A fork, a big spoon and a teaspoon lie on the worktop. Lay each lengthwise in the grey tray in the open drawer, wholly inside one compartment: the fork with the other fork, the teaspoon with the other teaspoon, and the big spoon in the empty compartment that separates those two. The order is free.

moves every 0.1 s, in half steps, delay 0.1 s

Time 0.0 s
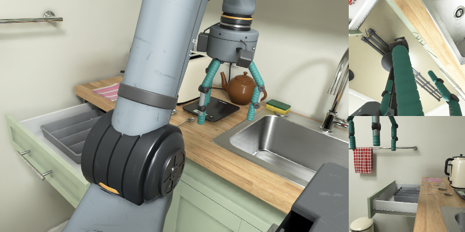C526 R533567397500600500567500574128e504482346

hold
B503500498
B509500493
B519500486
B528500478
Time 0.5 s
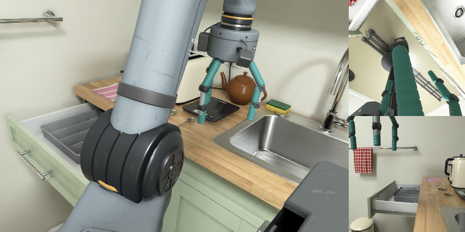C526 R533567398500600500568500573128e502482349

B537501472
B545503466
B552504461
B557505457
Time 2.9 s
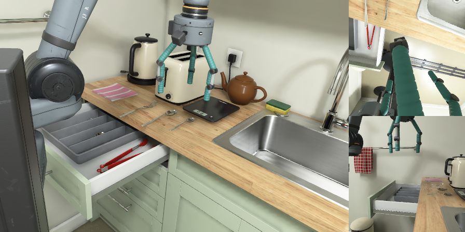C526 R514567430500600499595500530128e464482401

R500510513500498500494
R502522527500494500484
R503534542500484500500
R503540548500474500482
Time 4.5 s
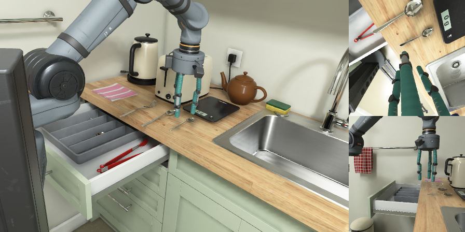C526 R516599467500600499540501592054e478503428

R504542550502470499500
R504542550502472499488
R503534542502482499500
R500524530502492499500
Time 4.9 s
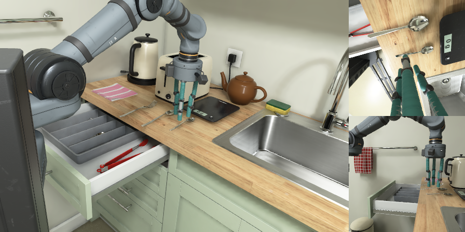C526 R517608477500600499521501598039e481513436

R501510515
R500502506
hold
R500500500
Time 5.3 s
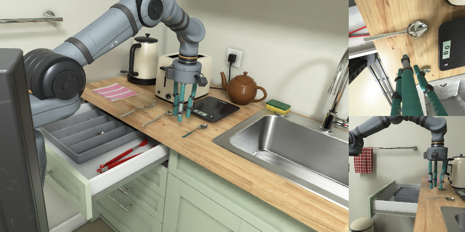C526 R517609479500600500520500598039e481515437

hold
R501500497
R509500490
R522502479500502500500
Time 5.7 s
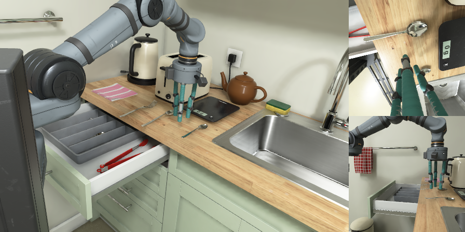C526 R518609478500600500520500598039e482515436

R536504465
R543506456500504500500
R540516459
R531526469500502500500
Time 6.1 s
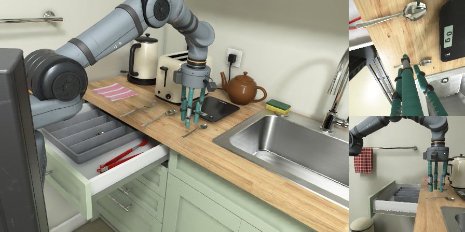C526 R526611470500600500522500597039e487515432

R517534483
R508536493
R502528499
R500518500
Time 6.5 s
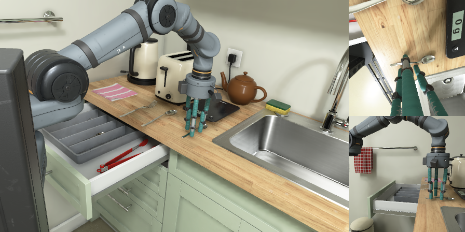C526 R529619468500600500523500597039e490519431

R500508500
hold
hold
R500506500500502500461
hold
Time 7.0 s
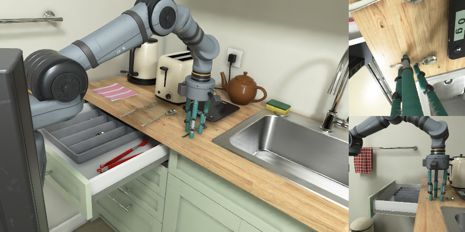C526 R529619468500600500523500597039e490519432

hold
hold
hold
hold
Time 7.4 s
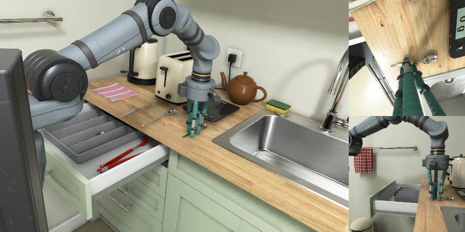C526 R529620467500600500524500597014e490519432

hold
hold
hold
hold
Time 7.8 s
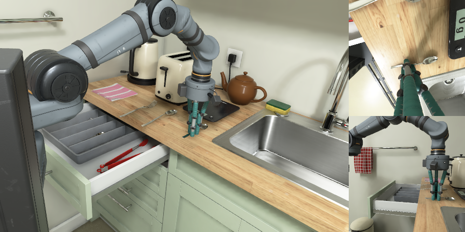C526 R529620468500600500524500597012e490519432

R499484503
R496464501
R483448500
R464444501
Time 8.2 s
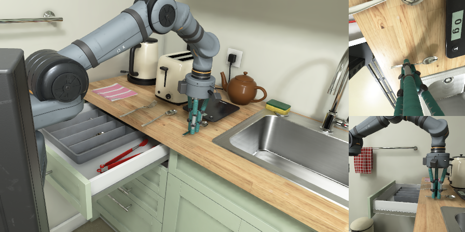C526 R528615468500600500524500597012e488514430

R437460502
R413482503
R399496504
R394498503
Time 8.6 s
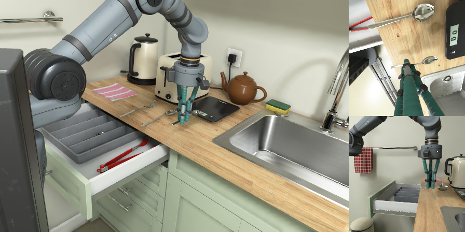C526 R513607468501600501524499597012e475503430

R394500501
R394500501
R394500503
R394500503
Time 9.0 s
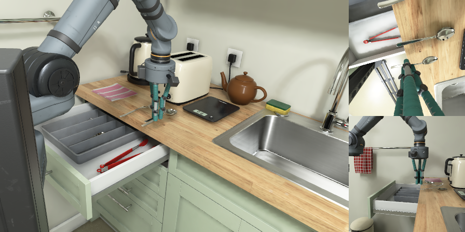C526 R489607469501600501524499597012e461495431

R394500503
R394502503
R395506505499502503500
R397512509
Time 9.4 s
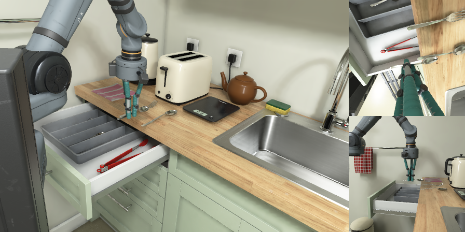C526 R466608470501600501524499597012e446491433

R399520515
R403528519
R407540526
R413552530500500500500
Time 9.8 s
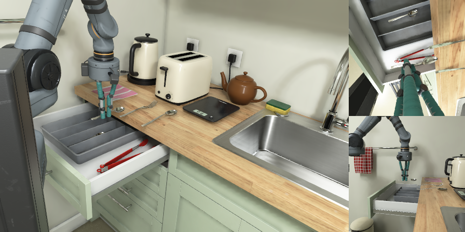C526 R444613473500600500525500597012e433493440

R423560535
R431564539
R443568541
R455564538
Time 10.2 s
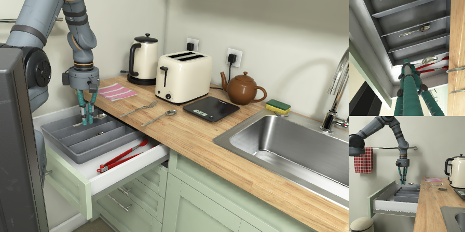C526 R428625480501600499525501597012e425501449

R466550530
R478532521
R491514510
R499504503
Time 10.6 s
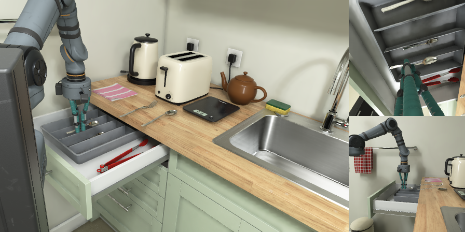C526 R420637487500600500525500597012e419512458

hold
hold
hold
hold
R499512503
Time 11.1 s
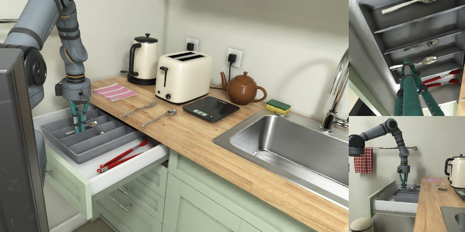C526 R420637487500600500525500597012e419512458

R498530507
R498550507
R500562504
R501558502
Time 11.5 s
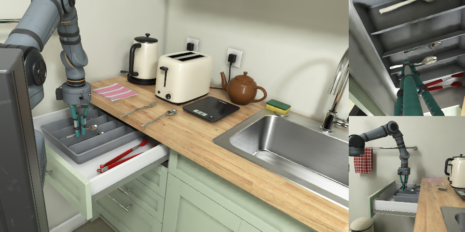C526 R420645488500600499525500597012e419520462

R501546502
R501532502
R500520500500500500510
R500508500500500500506
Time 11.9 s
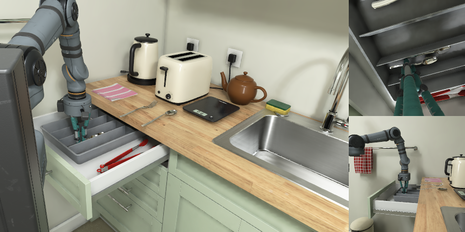C526 R420655489500600500525500597012e419527465

hold
hold
hold
hold
R500482500
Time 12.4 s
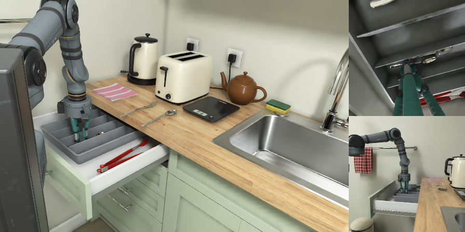C526 R420655489500600500525500597018e419527465

R500460500
R500432500
R499412498500500500503
R502400499
